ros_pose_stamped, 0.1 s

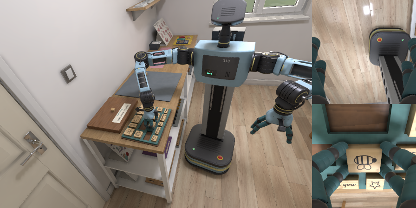R 457 -313 33, 0 1 -100, -99 -14 0, 41, tips 19 -28 131, 19 29 131, -19 29 131, -19 -29 131. L 431 286 181, 0 0 -100, 0 -100 0, 112, tips 19 66 131, 19 -66 131, -19 -66 131, -19 66 131. Base. Camera 1023 110 777, -65 -42 -64, -45 88 -12
right_pose: {position: {x: 0.4570, y: -0.3128, z: 0.0331}, orientation: {x: -0.753, y: 0.658, z: 0.002, w: 0.002}}
right_gripper: {position: 0.0408}
right_thumb: {thumb_x: 0.0187, thumb_y: -0.0283, thumb_z: 0.1308}
right_index: {index_x: 0.0186, index_y: 0.0287, index_z: 0.1311}
right_middle: {middle_x: -0.0186, middle_y: 0.0285, middle_z: 0.1309}
right_ring: {ring_x: -0.0186, ring_y: -0.0285, ring_z: 0.1308}
left_pose: {position: {x: 0.4311, y: 0.2863, z: 0.1806}, orientation: {x: 1.000, y: 0.000, z: -0.001, w: 0.000}}
left_gripper: {position: 0.1117}
left_thumb: {thumb_x: 0.0186, thumb_y: 0.0661, thumb_z: 0.1310}
left_index: {index_x: 0.0186, index_y: -0.0661, index_z: 0.1310}
left_middle: {middle_x: -0.0186, middle_y: -0.0661, middle_z: 0.1310}
left_ring: {ring_x: -0.0186, ring_y: 0.0661, ring_z: 0.1310}
base: {forward: 0.0000, left: 0.0000, turn_left: 0.000}

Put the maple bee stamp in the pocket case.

right_pose: {position: {x: 0.4569, y: -0.3128, z: 0.0330}, orientation: {x: -0.753, y: 0.658, z: 0.002, w: 0.002}}
right_gripper: {position: 0.0432}
right_thumb: {thumb_x: 0.0187, thumb_y: -0.0305, thumb_z: 0.1308}
right_index: {index_x: 0.0186, index_y: 0.0310, index_z: 0.1312}
right_middle: {middle_x: -0.0186, middle_y: 0.0308, middle_z: 0.1310}
right_ring: {ring_x: -0.0186, ring_y: -0.0307, ring_z: 0.1308}
left_pose: {position: {x: 0.4312, y: 0.2865, z: 0.1805}, orientation: {x: 1.000, y: 0.000, z: -0.001, w: 0.001}}
base: {forward: -0.0001, left: -0.0001, turn_left: 0.000}
